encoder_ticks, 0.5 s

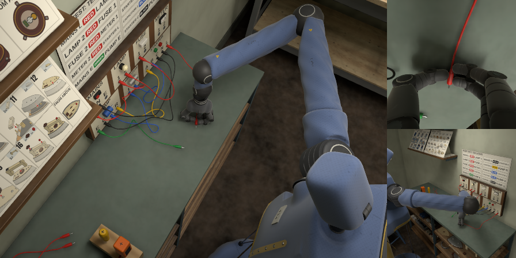R joints 107 72 -126 121 -70 -6 -67, 562 -478 2, 1 0 -100, -91 -40 -1, 6, tips 0 -17 158, 15 11 160, -15 13 159. Torso joints 683. Base. Camera 353 367 1489, 12 -47 -87, -92 -37 7
3268,2862,614,3428,1251,1980,1288,6,0,-17,158,15,11,160,-15,13,159,683,0,0,2048

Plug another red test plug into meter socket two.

3264,2861,613,3426,1257,1978,1286,0,0,-7,154,15,4,156,-15,7,156,682,0,0,2048
